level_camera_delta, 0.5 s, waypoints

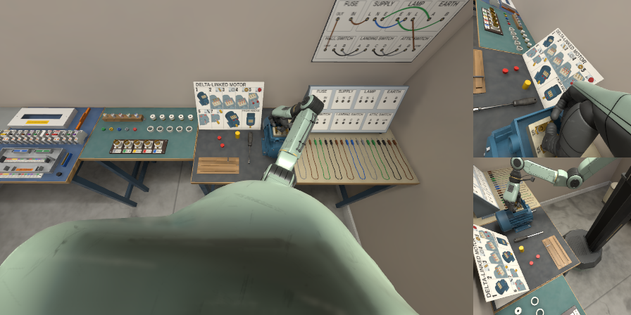R 220 726 587, 2 100 -3, -61 3 79, 1, tips 24 41 128, 24 70 131, 8 53 87, -14 49 78. Base. Camera 914, 0 88 48, 100 0 0

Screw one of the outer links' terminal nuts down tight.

R500500500500500500499t487505500i510495500m500500499r500500500 B500500500
